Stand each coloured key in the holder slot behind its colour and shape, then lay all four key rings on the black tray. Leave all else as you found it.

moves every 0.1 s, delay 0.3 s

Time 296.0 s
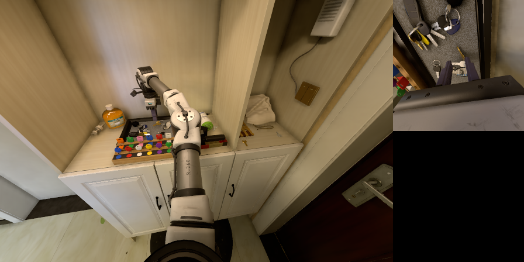C538 R445598409500600501483499599030e498558336 E488538

R504476474e520482492
R503481478
R503487484
R502493490
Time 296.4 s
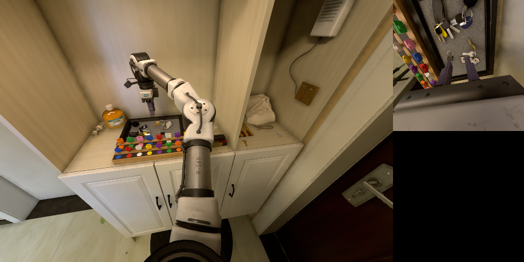C538 R447584398499600501483499599039e508550333 E488538

R501496495
hold
hold
hold
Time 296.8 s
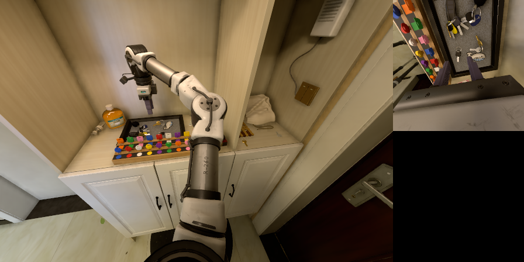C538 R448579392500600501483499599040e512547331 E488538

hold
hold
R499501500
hold
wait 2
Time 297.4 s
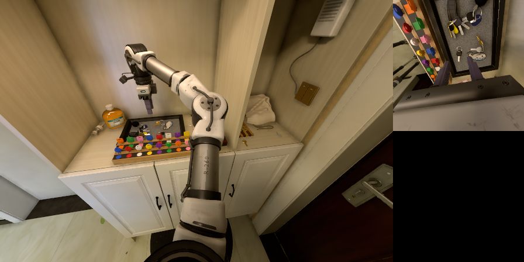C538 R448579391499600501483499599040e512547331 E488538

hold
hold
hold
hold
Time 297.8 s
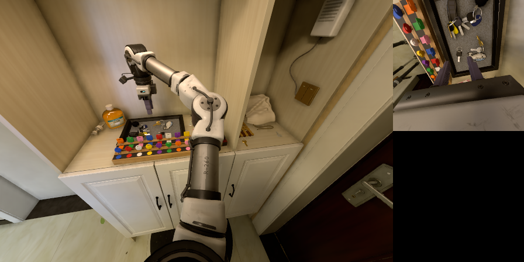C538 R448579391499600501483499599040e512547331 E488538

hold
hold
hold
hold
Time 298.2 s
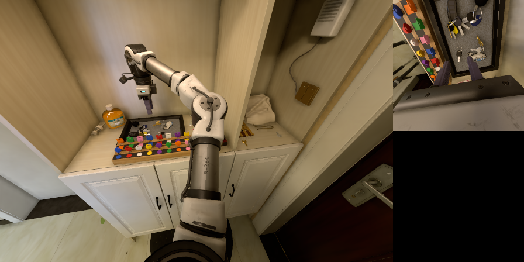C538 R448579391499600501483499599040e512547331 E488538

done
